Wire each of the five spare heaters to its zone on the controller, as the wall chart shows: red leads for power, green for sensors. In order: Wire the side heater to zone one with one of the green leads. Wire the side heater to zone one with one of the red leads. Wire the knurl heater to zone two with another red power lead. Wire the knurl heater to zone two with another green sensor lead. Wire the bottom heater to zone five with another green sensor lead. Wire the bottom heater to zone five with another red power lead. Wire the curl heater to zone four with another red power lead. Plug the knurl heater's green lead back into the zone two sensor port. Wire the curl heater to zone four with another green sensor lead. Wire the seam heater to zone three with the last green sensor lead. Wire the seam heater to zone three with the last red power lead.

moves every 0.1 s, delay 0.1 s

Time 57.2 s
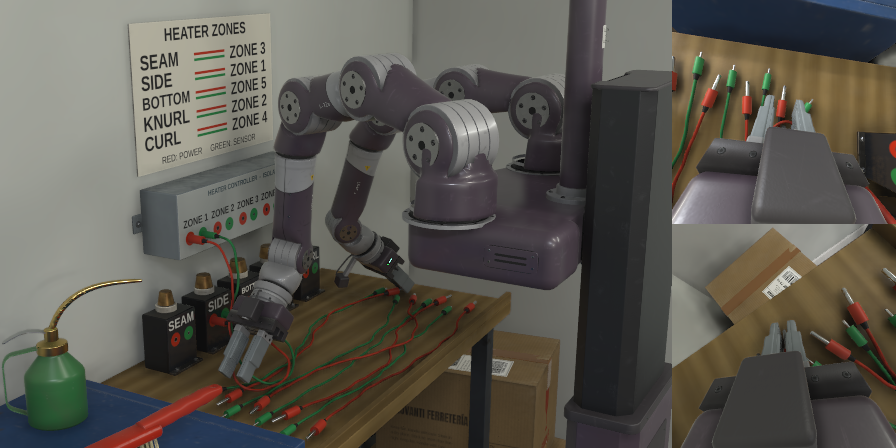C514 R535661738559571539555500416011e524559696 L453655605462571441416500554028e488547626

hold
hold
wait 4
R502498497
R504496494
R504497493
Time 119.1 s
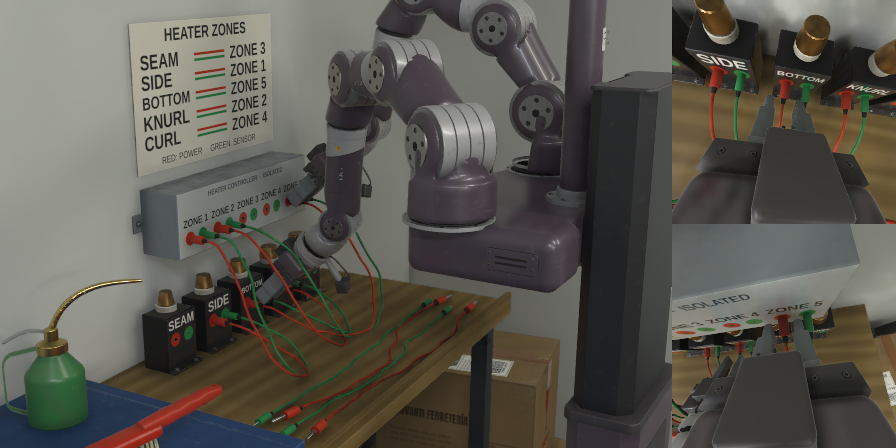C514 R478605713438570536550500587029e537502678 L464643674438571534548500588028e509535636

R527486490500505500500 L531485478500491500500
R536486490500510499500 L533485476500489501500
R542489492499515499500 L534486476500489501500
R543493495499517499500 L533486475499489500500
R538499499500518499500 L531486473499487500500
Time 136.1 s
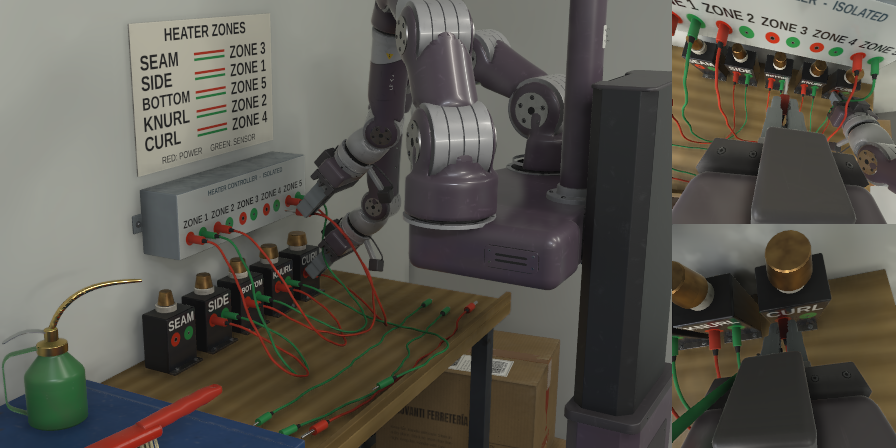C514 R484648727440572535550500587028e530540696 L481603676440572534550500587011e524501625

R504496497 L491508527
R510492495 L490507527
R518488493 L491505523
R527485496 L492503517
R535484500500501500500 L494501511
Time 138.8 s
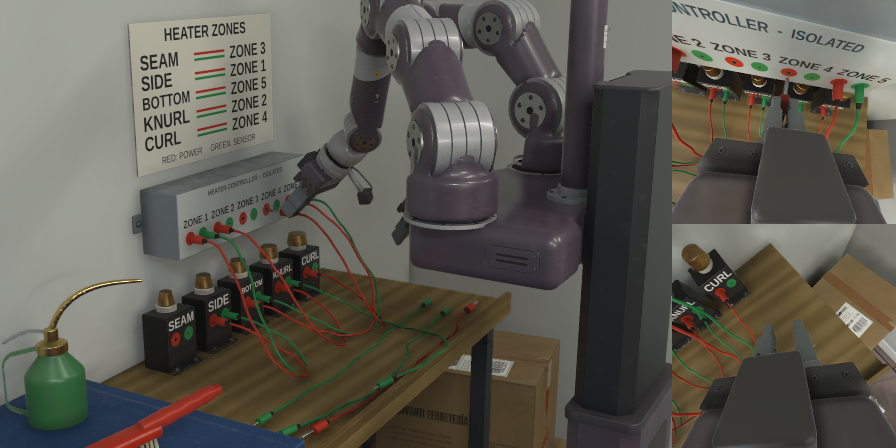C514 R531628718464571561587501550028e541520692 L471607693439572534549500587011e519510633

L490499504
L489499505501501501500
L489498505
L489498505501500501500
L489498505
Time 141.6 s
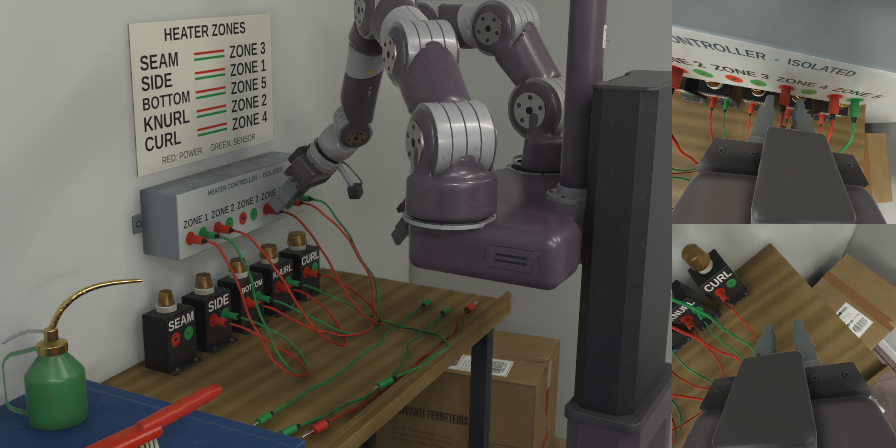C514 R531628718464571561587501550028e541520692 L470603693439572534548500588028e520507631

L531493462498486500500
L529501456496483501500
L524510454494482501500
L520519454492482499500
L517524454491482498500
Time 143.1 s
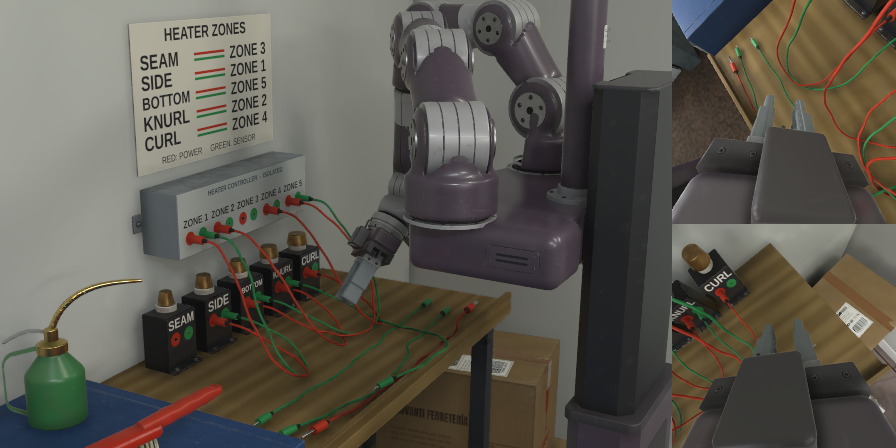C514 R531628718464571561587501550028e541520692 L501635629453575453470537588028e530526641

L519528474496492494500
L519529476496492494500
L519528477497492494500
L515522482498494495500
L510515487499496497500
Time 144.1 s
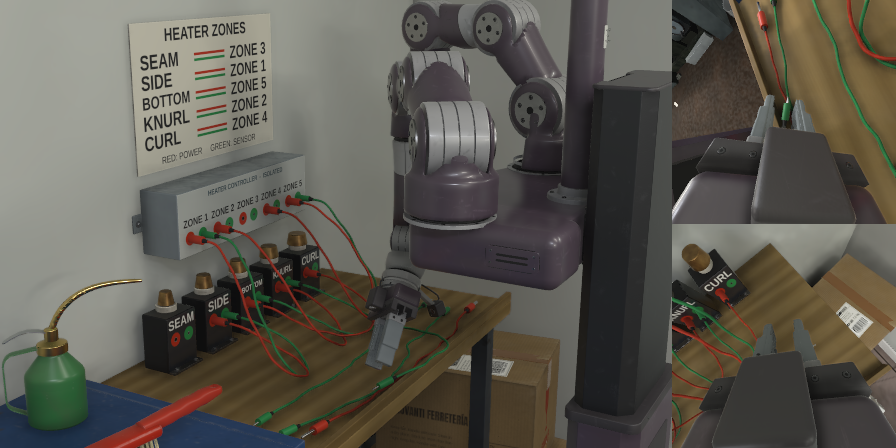C514 R531628718464571561587501550028e541520692 L513654614473574439460549577028e530542645

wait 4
L500499500
hold
L500500499
hold
hold
L502503501500500500487
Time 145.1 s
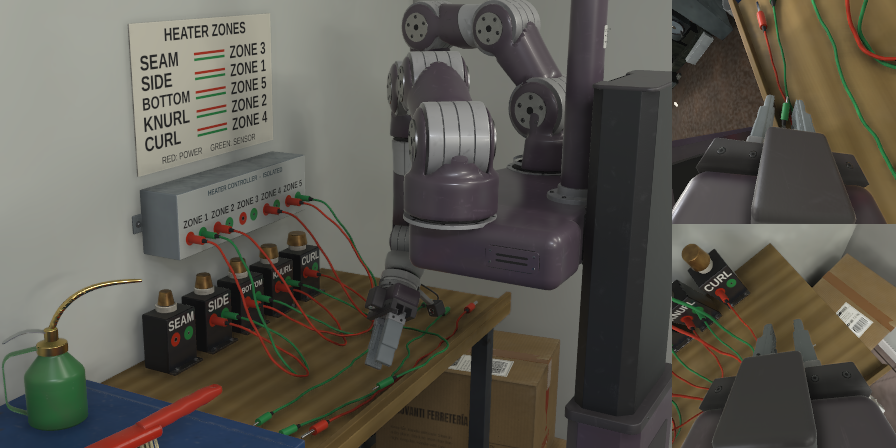C514 R531628718464571561587501550028e541520692 L513654614473574439460549577028e530542645

L503506503
L504507502
L504507500
L504506497
L503506496
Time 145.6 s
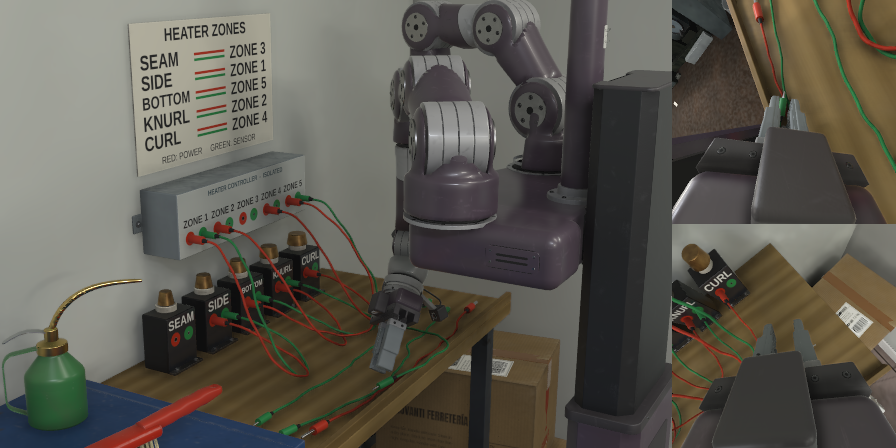C514 R531628718464571561587501550028e541520692 L515657616472574439460549577015e532546645

L503506496
L503505497
hold
hold
L500500499501500500485
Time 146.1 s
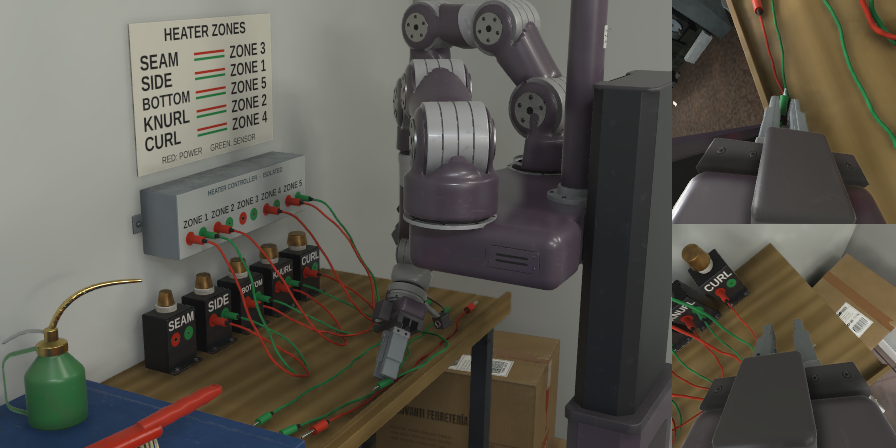C514 R531628718464571561587501550028e541520692 L516660615473574439460549577015e533548645

hold
hold
hold
hold
hold
L497493501
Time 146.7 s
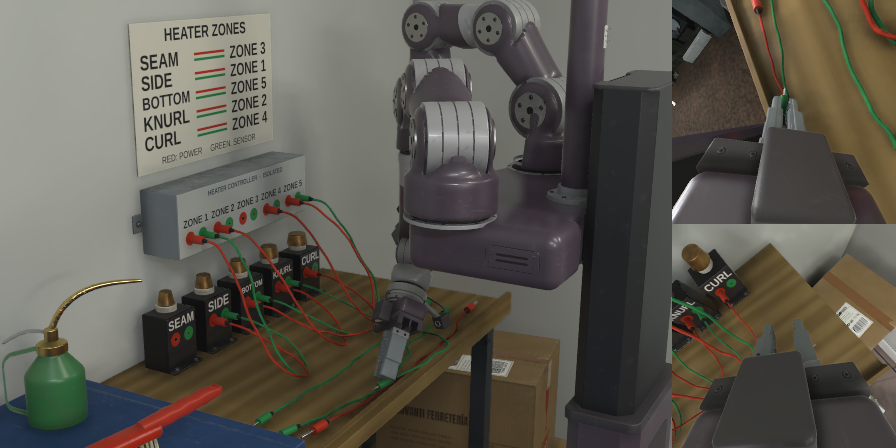C514 R531628718464571561587501550028e541520692 L516660615473574439460549578009e533548645

L494486504500501501500
L489480507501503502500
L485475509502505503500
L482473511504509505500
L481472513506512508500
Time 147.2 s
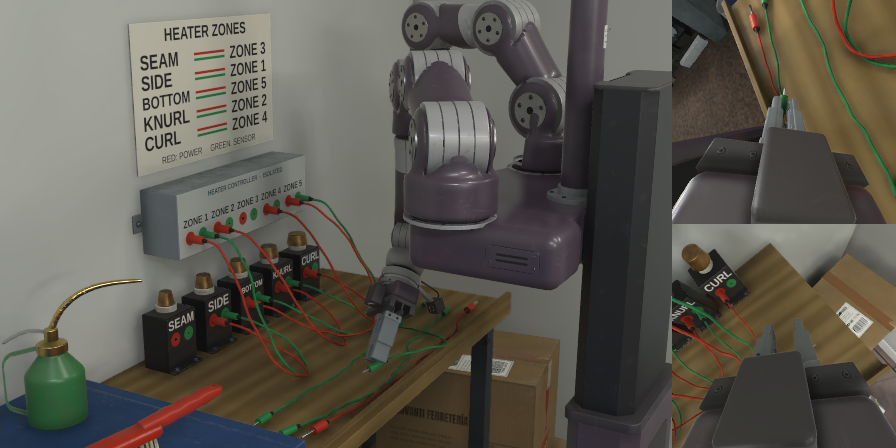C514 R531628718464571561587501550028e541520692 L510650619467575443463545581009e531537644

L480472515507514509500
L479471515507515509500
L478470516508515508500
L477468518509516508500
L475466520509516507500
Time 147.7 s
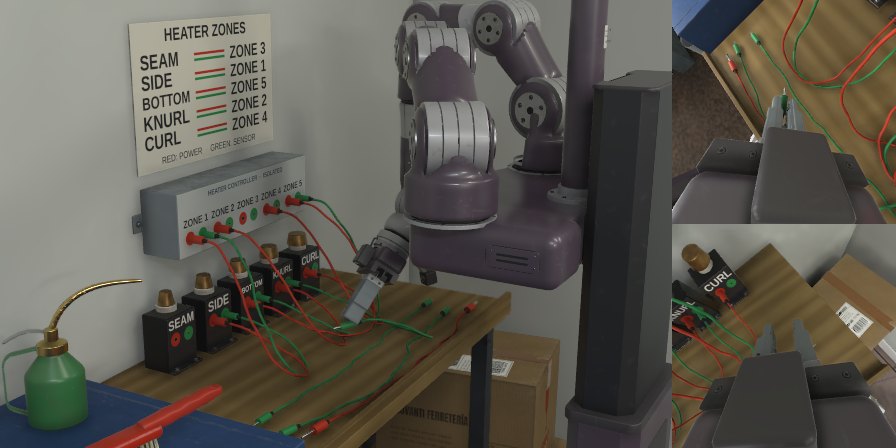C514 R531628718464571561587501550028e541520692 L498635628444575466481528594009e532521638

L474464522509516506500
L473462523509516505500
L472461524509516504500
L472461525509516502500
L471463527509517502500
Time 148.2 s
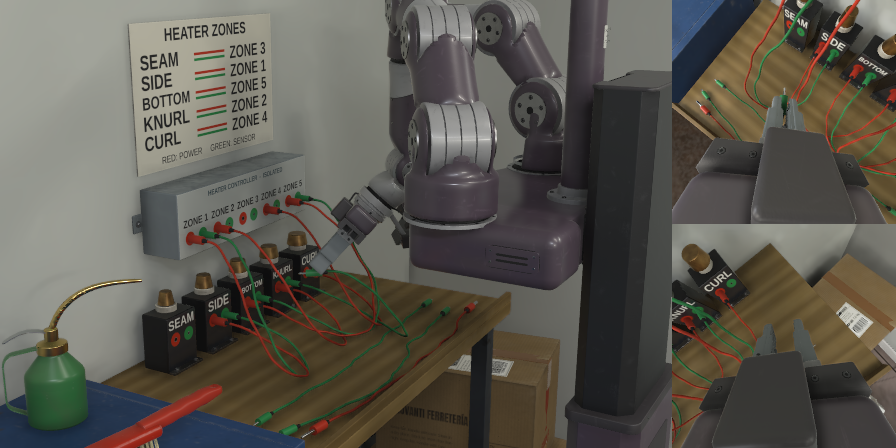C514 R531628718464571561587501550028e541520692 L484615641432573498509511599009e526503625

L470469528507516501500
L470477527506515501500
L469486527505515500500
L470496526503514500500
L471503525502512500500
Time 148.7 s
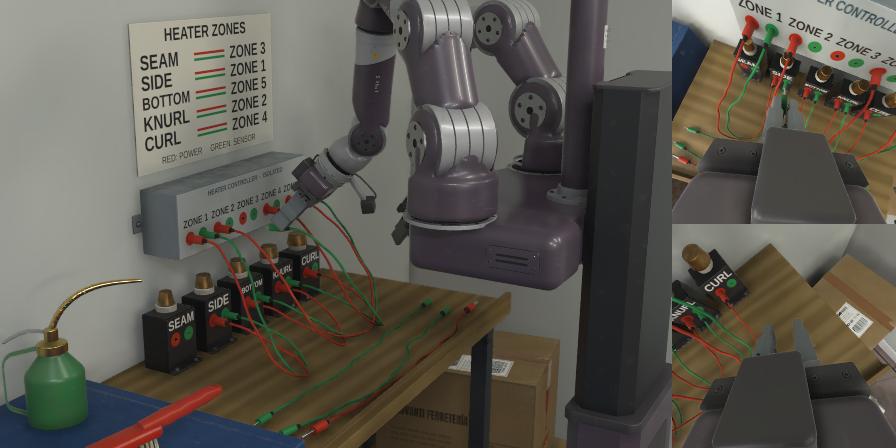C514 R531628718464571561587501550028e541520692 L467602656435571526537501593009e515498617

L472508524501511500500
L478508519501509500500
L486506512501506500500
L494503505500503500500
hold
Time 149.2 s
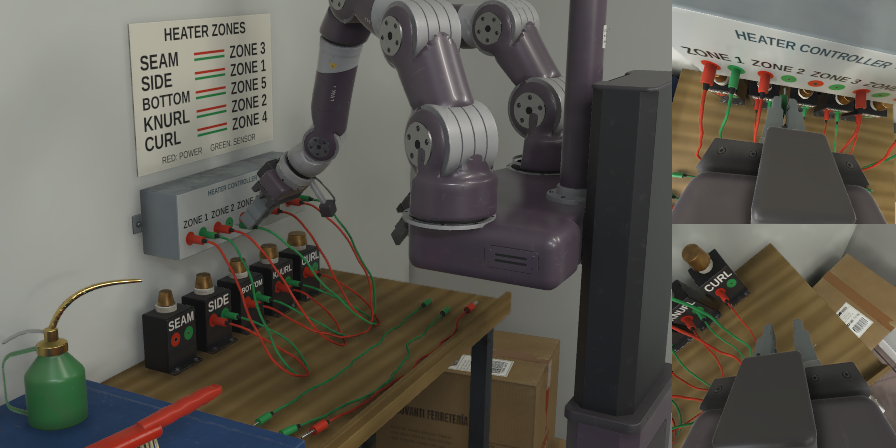C514 R531628718464571561587501550028e541520692 L454606667440571536552500586009e507503618

hold
hold
L500500499
hold
hold
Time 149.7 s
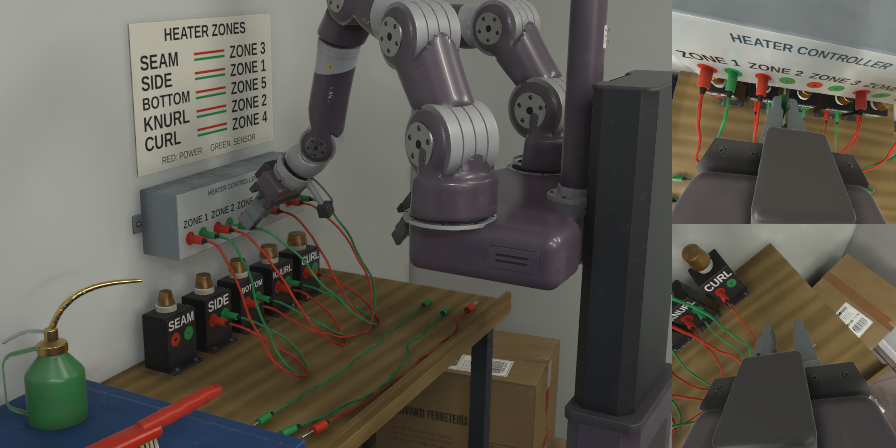C514 R531628718464571561587501550028e541520692 L454606667440571536552500585009e507504618

hold
L499499501
L497498503501501500500
L495498504
L494499503
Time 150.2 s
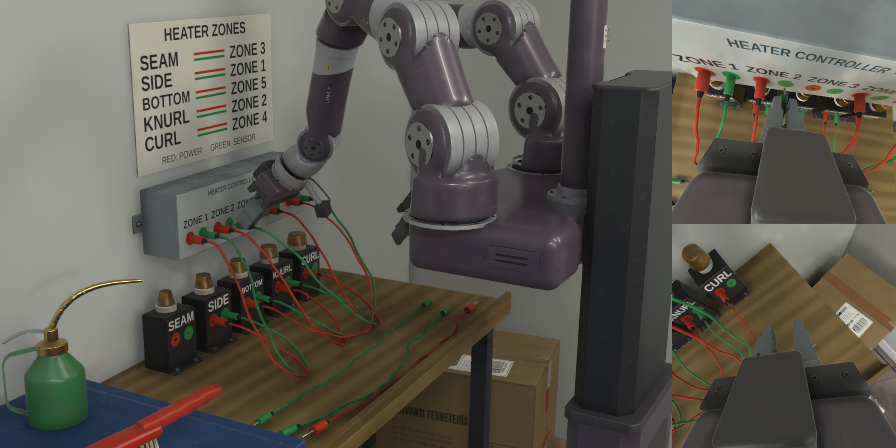C514 R531628718464571561587501550028e541520692 L453606668440571537553500585009e506504618

L492499504
L491498504500500501500
L491498505
L491497505
L491497505502500502500
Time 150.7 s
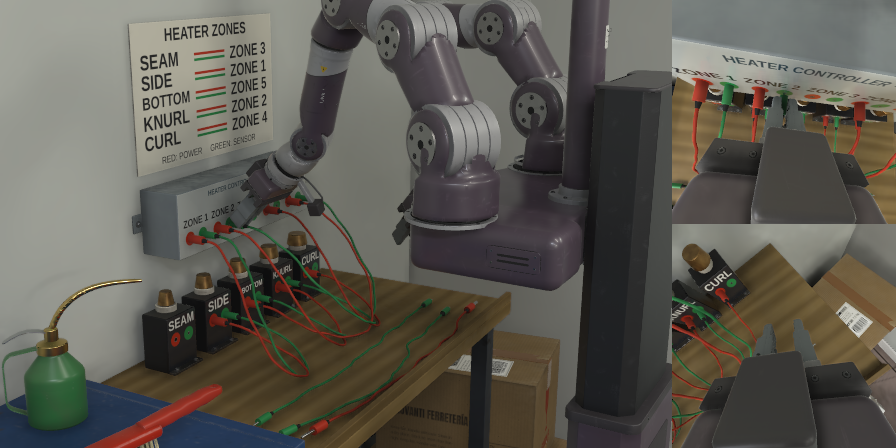C514 R531628718464571561587501550028e541520692 L451606670441572536553500585009e504505619

hold
hold
hold
L497498501501500501500
L501499499501500501510
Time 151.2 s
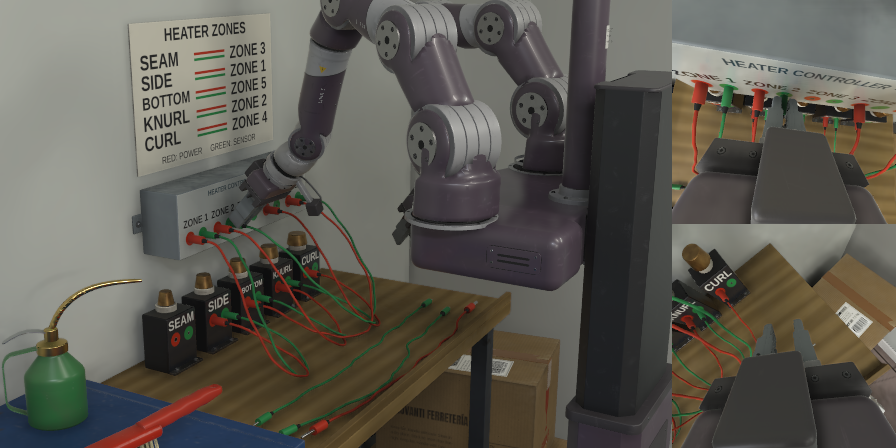C514 R531628718464571561587501550028e541520692 L450606670441572537553500585009e504505619

hold
hold
L502498498
L502498498500500500500
L501500498500499500500
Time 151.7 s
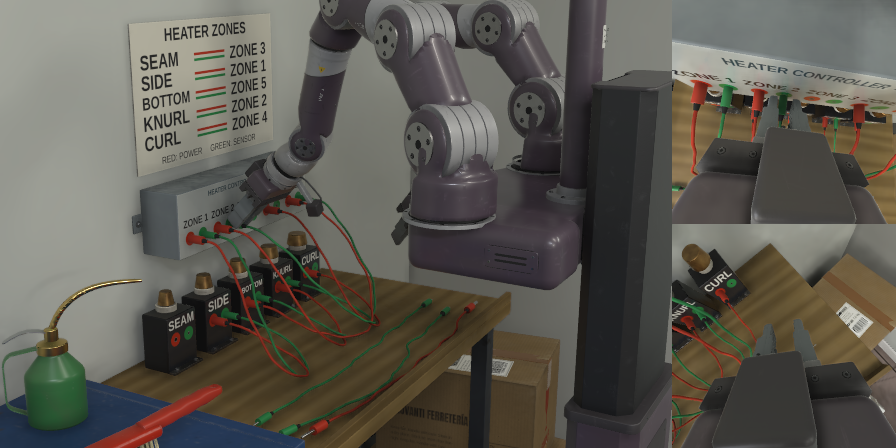C514 R531628718464571561587501550028e541520692 L450606670440571537552500585019e504505619

L500502499
L500502499500499500500
L501502498500498500500
hold
hold
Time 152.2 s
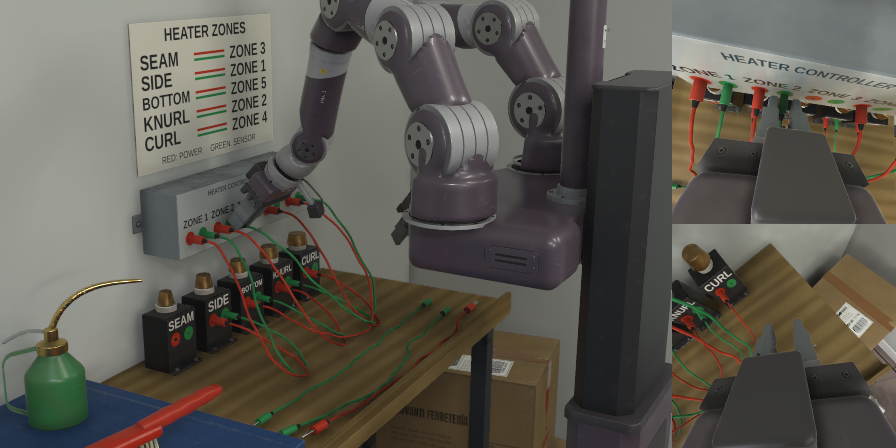C514 R531628718464571561587501550028e541520692 L450607670439571536550500586019e504506620

hold
L500499499500500500481
hold
hold
L500499498
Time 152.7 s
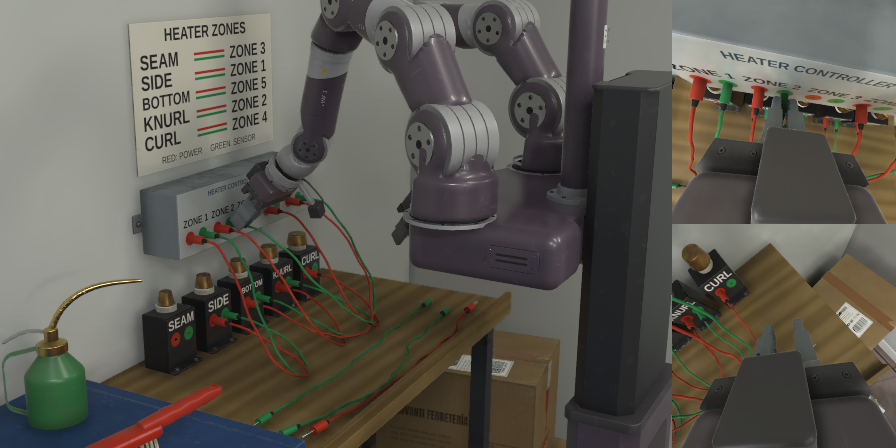C514 R531628718464571561587501550028e541520692 L450607670439571536551500586010e504506620

hold
hold
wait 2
L497499500501500501500
L494498502501500502500
L491498504
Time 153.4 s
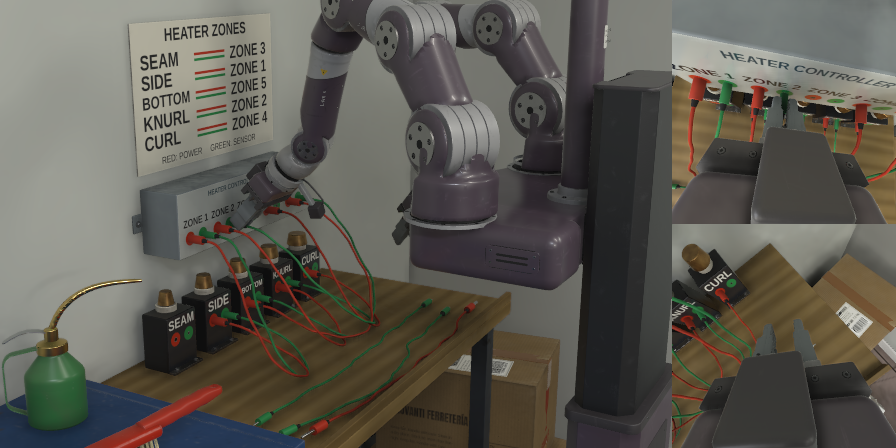C514 R531628718464571561587501550028e541520692 L450607670439571536551500586009e504506620

L489497506501499502500
L489497506
L490497505502500503500
hold
hold
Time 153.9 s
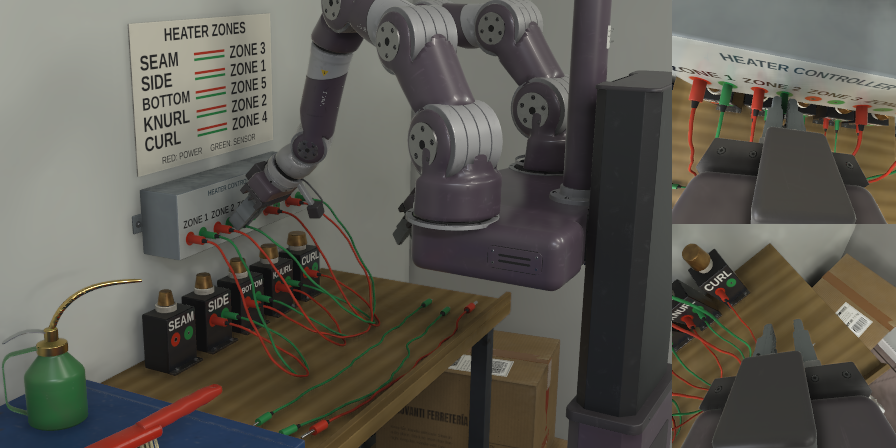C514 R532628718464571561587501550028e541520692 L450607670439571536551500586010e504507620

L493498504502500502500
L496498502501500501500
L499499500
L502499499500500500500
hold
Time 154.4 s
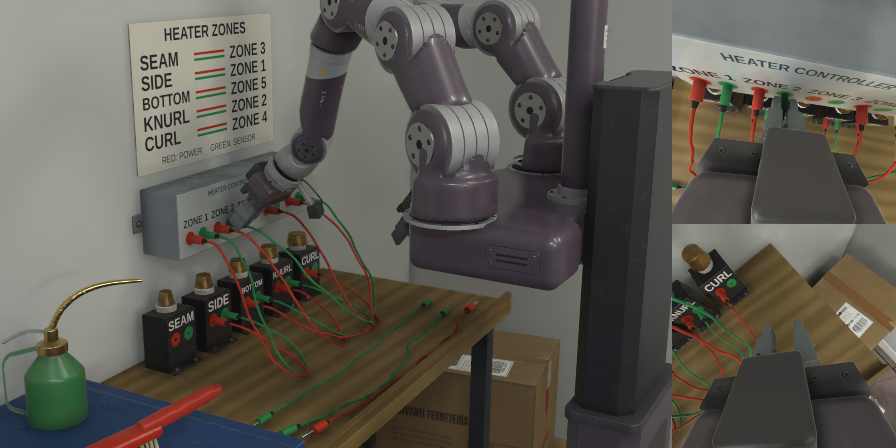C514 R531628718464571561587501550028e541520692 L450607670439571536551500586010e504506620

L502499499
hold
hold
R501500499501501500500 L502499499500500500518
R502500499501503500500
R503501498500505500500 L503499498
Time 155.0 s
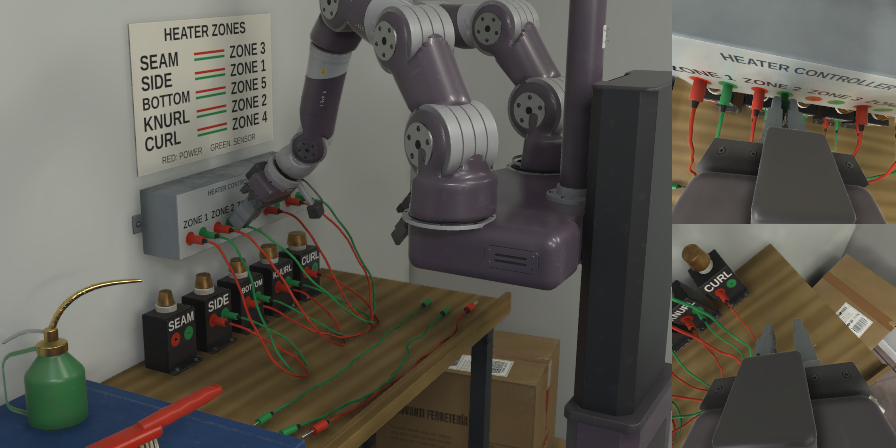C514 R531628718465571562587500549028e540521692 L450607670439571535550500586028e505506620

R503503497500506500500 L505497496
R503504497500508500500 L510492492
R504505498500510500500 L516487487501498500500
R505505497500511500500 L522485479500494500500
R505506496500511500500 L527486471500489500500
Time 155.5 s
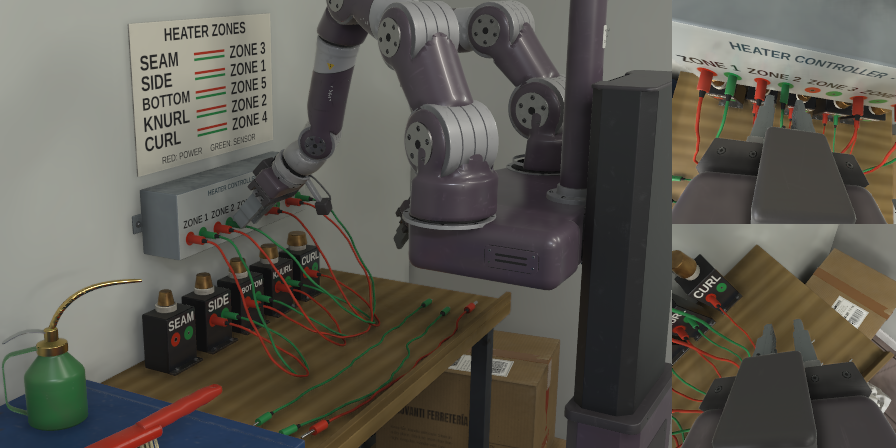C514 R533631717474571566593501536028e535523687 L456603666438571535549499587028e510500617

R505506497500511500500 L525491463500485500500
R505506497501511499500 L519496458500482500500
R504506497501511499500e485507490 L510501457499480500500e507496497
R504506497500511500500 L502506458499480500500
R504506496500511500500 L496509459499480501500
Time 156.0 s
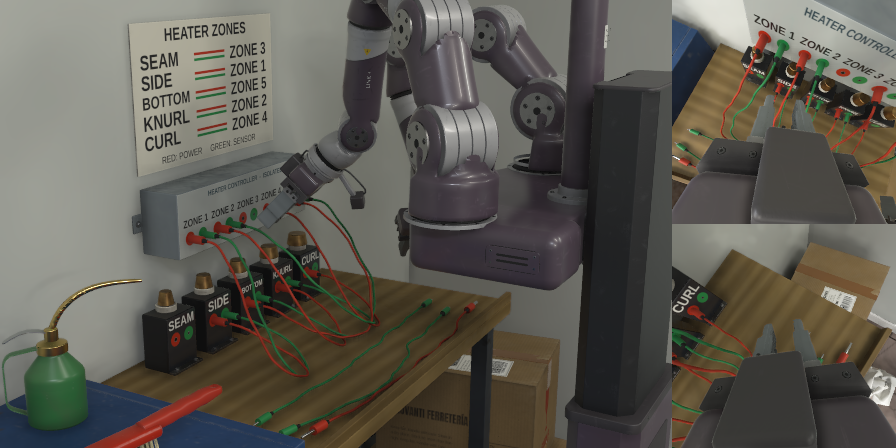C514 R535634716489571570599500515028e528527682 L465601646431571515520499598028e516496614

R505505496500511500500 L495511458499480501500
R506506496500512500500 L494512459500480500500
R505506497500511500500 L494514459500480500500
R505506496500511500500 L496517459499481500500
R505506496500511500500 L499520460499481500500
